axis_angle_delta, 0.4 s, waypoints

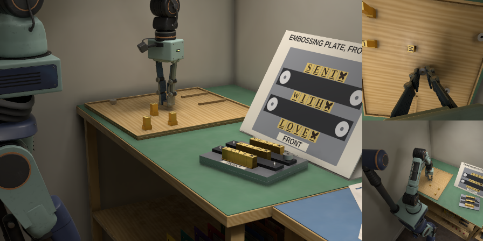R 488 132 43, 0 0 -100, -39 92 0, 20. Base. Camera -292 -1476 498, 44 85 -28, 89 -46 -2

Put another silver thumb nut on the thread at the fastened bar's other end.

position: -0.3 -3.7 4.8; rotation: 0.00 0.04 1.00 12.2; gripper: 0.0
base: 0.0 0.0 0.0
